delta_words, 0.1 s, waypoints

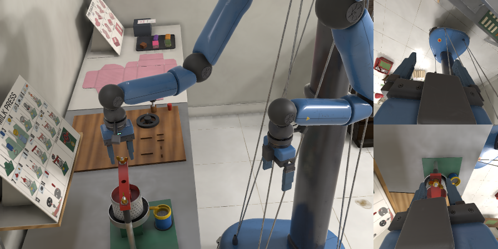R -254 870 1102, 0 100 0, 95 0 31, 50. L 220 870 983, 0 100 0, -38 0 92, 94. Base. Camera 1115, -3 57 82, 100 5 0

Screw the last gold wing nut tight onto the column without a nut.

R down 2 ccw 39 L right 0 B500500500
